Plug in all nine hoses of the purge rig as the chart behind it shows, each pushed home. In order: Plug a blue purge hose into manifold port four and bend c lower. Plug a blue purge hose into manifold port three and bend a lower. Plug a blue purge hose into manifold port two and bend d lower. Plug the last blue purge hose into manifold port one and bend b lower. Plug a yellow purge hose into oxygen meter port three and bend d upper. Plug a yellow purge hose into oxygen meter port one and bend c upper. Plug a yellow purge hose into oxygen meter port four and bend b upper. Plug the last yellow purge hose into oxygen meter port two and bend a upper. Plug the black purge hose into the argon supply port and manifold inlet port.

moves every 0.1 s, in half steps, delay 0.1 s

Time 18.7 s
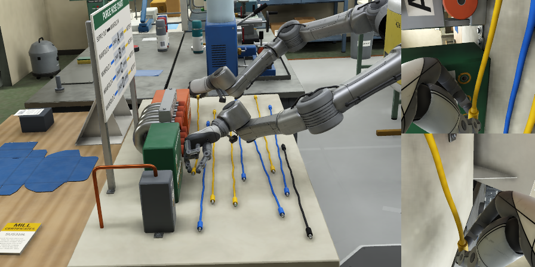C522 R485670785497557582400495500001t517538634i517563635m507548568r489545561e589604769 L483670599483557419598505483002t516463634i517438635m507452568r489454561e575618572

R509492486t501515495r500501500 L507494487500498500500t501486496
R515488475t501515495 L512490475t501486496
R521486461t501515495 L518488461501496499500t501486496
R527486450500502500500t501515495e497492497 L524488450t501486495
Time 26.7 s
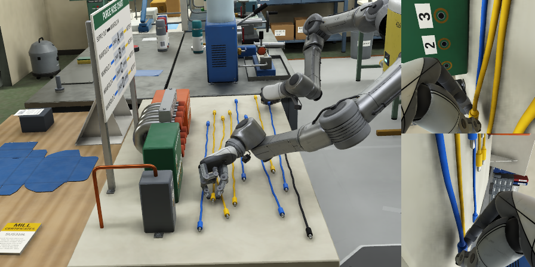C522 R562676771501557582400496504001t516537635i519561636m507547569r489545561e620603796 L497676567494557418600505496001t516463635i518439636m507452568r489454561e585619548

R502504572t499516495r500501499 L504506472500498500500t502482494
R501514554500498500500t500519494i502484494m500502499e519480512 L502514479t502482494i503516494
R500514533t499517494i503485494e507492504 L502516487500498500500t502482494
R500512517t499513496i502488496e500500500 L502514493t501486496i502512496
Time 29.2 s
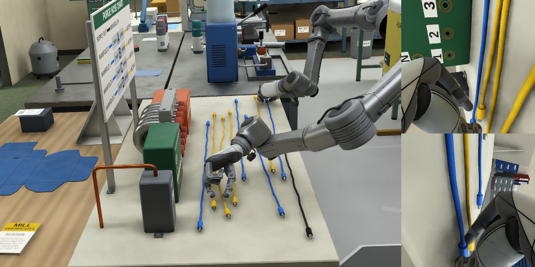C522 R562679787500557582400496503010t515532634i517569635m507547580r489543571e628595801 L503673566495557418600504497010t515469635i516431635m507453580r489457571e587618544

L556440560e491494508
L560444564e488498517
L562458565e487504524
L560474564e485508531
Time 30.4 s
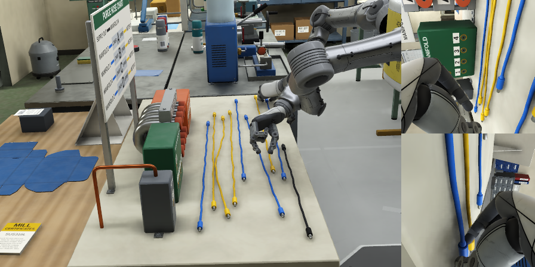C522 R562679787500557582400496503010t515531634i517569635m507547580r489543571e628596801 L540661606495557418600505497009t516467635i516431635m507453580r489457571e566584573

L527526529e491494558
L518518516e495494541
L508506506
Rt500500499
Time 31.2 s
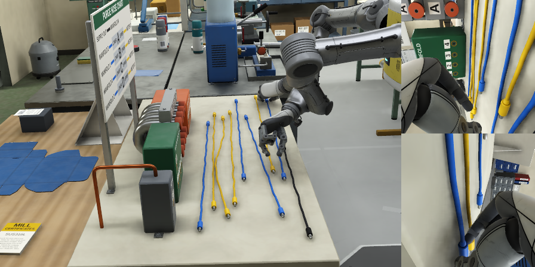C522 R562679788500557582400497503010t515532634i517569635m507547580r489543571e628595801 L547666614496557418600504498009t516467635i516431635m507453580r489457571e563582586

Rt500501500 L504538504e499510534
L503544503500498500500e499506540
L501540501503498500500e499500537
L503532500e501512524
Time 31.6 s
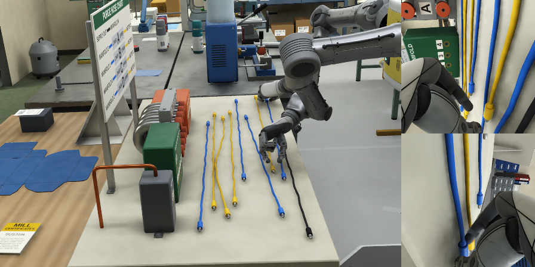C522 R562679788500557582400496503010t515532634i517569635m507547580r489543571e628595801 L547674614497557418600504499009t516467635i516431635m507453580r489457571e563584593

L501520499e501512510
L503514497t500497500i500502500
L503506497t501494500i501505500
L502506496
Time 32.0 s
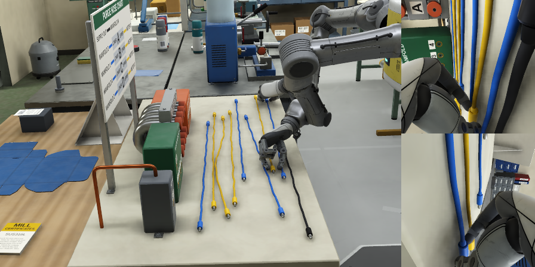C522 R562679788500557582400497503009t516532634i517569635m507547580r489543571e628596801 L547679615497557418600504500009t516467635i516432635m507453580r489457571e563585596

Lt501493499i500505500
L500506494t501491499i500505500
Li500505500
Lt501495499i500502500
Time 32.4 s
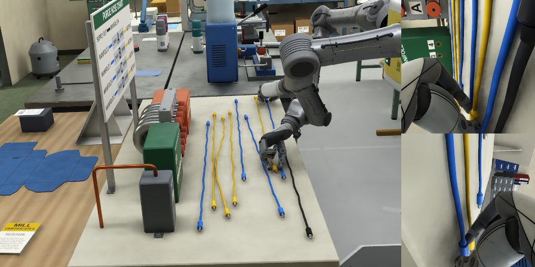C522 R562679788500557582400496503009t516532634i517569635m507547580r489543571e628596801 L547679615498557418600504500004t516465635i517437636m507453580r489457571e563585596

Lt502483495i502514495m500500498r500500499
Lt504471489i505525489m500500496r500500497
Lt505463484i507532484
Lt504463484m500500497r500500497
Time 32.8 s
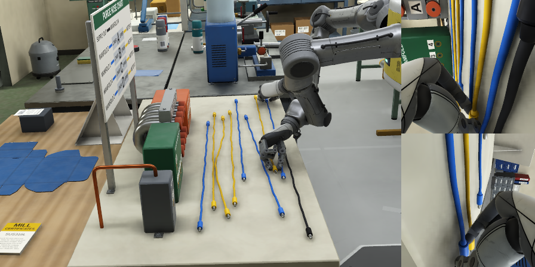C522 R562679788500557582400497503009t516532634i517569635m507547580r489543571e628596801 L547679614498557418600504500002t516464635i517440636m507453578r489457569e563585596

Lt504464484m500500497r500500497
Lt504464484m500500497r500500497
L500504494t504464484m500500497r500500497
L502500487t504464484m500500497r500499497
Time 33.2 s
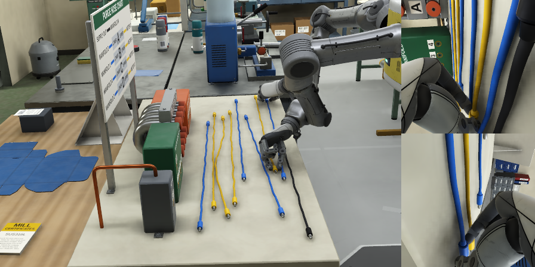C522 R562679788500557582400497503009t516532634i517569635m507547580r489543571e628596801 L547679614498557418600504500001t516463635i517440636m507452574r489457566e563585596

L502494476t504464484m500500497r500499497
L503486459t504465484i506531484m500500497r500499497
Rt500501500 L504482444t504465484m500500497
L505484424500498500500t504465484m500500497r500499498e503476445
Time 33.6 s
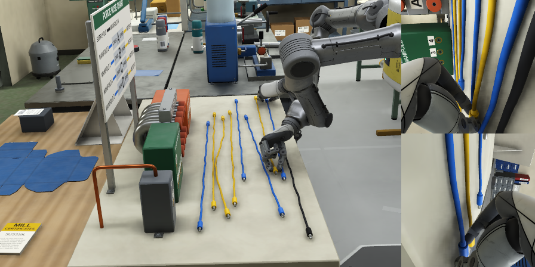C522 R562679788501557582400497503010t515531634i517569635m507547580r489543571e628596801 L547678609497558418600504500001t516463635i517439636m507452571r489455562e563583591

Rt500502500 L506488407t504465485m500499498e506472434
L506492398499498501500t505465485r500498499e511474427
L506498395t505465485e512480428
L506502398500496500500t505465484e516482427
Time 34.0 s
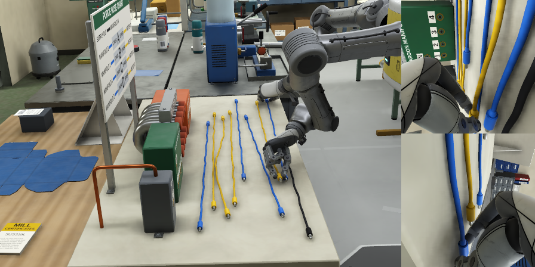C522 R562679788500557582400497503009t515532634i517569635m507547580r489543571e628595801 L548675588498558418600505501001t516463635i518439636m507451568r489454560e565577573

L506506404t505465484e524498417
Re497506497 L505512418t505465484e531520410
L505516435t505465484e535532415
L503514456t505465485e527528441
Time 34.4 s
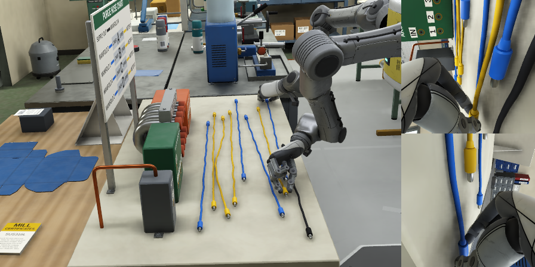C522 R562679788501557582400497503009t515532634i517569635m507547580r489543571e629596801 L550677568500558418600504503001t516463635i518439636m507451568r489453560e572579554

L502510476t503473490i504524489e516520468
L502506490t501491497i501509497e510518482
Lt500501500i500499500e509518486
L503504497
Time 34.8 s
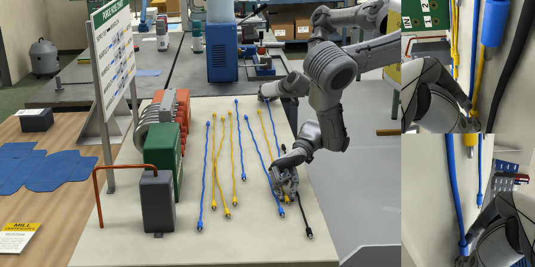C522 R562679787500557582400496503009t516532634i517569635m507547580r489543571e629596801 L550679564500557418600504503002t516463635i517439636m507451568r489453560e574582549

Lt500501500
Lt500501500i500500499
Lt500503500i500498500
Lt499507499i499494499m500501503r500501503
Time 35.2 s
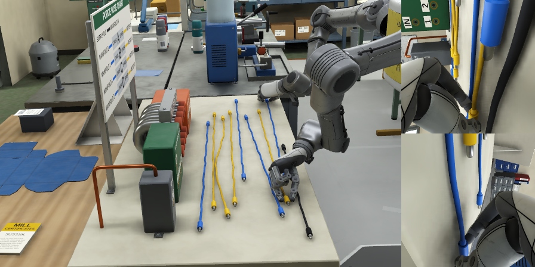C522 R562679787500557582400497503009t516532634i517569635m507547580r489543571e628596801 L550679564499557418600504502004t516464635i518436636m507451568r489453560e575583548

Li499494499r500503506
Li499496500m500501508r500503507
Li499499500m499500505r500502507
Li500501500m499500503
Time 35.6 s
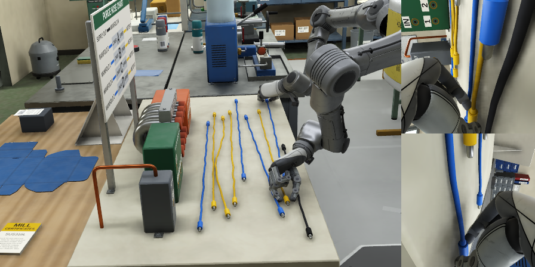C522 R562679787501557582400497503009t515532635i517569635m507547580r489543571e628596801 L549679564499557418600504502010t516468633i517430635m507452572r489456566e575583548

R501500499 L501500501m500500502r500500503
R496486498 L497488508t500502501i500501500m500500502r500500502
R486470500 L491470517t500501501m500500502
R477452502 L484450526t500498500m500500502
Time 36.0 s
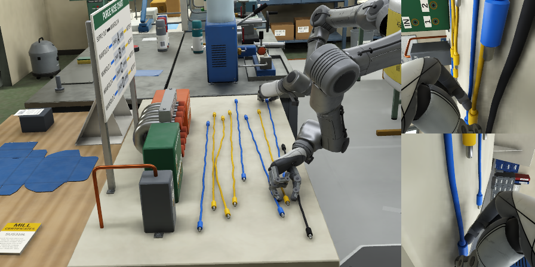C522 R561678787500557582400497503009t516533634i517569635m507547580r489543571e629595801 L549679564500557418600504502012t515470634i517431635m507453576r489457571e575583548

R472438502e500484500 L478438535t501497500m500500502e488456519
R459428503e490460501 L470430544m500500502e485450528
R450426506e480454497 L464428556500502500500m500500502e485450536
R439438505501498501500e478472494 L454442565
